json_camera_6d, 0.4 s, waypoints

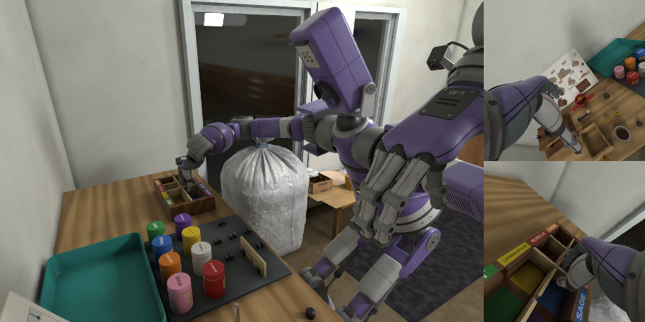R -215 104 1087, 1 93 36, -59 -29 76, 13, tips 15 33 124, 21 61 125, 4 60 125, -13 61 121. L 181 56 311, 3 93 36, 93 -16 34, 96, tips 15 12 123, 21 -106 124, 4 -106 125, -13 -107 122. Base. Camera 528, -3 -93 -36
{"right": {"position": [-0.215, 0.104, 1.087], "rotation": [-0.807, 0.226, -0.545, -0.590, -0.286, 0.755], "gripper": 0.013, "thumb": [0.015, 0.033, 0.124], "index": [0.021, 0.061, 0.125], "middle": [0.004, 0.060, 0.125], "ring": [-0.013, 0.061, 0.121]}, "left": {"position": [0.181, 0.056, 0.311], "rotation": [-0.372, -0.322, 0.871, 0.928, -0.159, 0.338], "gripper": 0.096, "thumb": [0.015, 0.012, 0.123], "index": [0.021, -0.106, 0.124], "middle": [0.004, -0.106, 0.125], "ring": [-0.013, -0.107, 0.122]}, "base": [0.000, 0.000, 0.000]}

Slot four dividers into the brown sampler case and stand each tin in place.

{"right": {"position": [-0.212, 0.063, 1.064], "rotation": [-0.795, 0.231, -0.561, -0.607, -0.281, 0.743], "gripper": 0.023, "thumb": [0.015, 0.028, 0.124], "index": [0.021, 0.066, 0.125], "middle": [0.004, 0.066, 0.125], "ring": [-0.013, 0.067, 0.121]}, "left": {"position": [0.181, 0.056, 0.311], "rotation": [-0.372, -0.322, 0.871, 0.928, -0.159, 0.338], "gripper": 0.096, "thumb": [0.015, 0.012, 0.123], "index": [0.021, -0.106, 0.124], "middle": [0.004, -0.106, 0.125], "ring": [-0.013, -0.107, 0.122]}, "base": [0.000, 0.000, 0.000]}
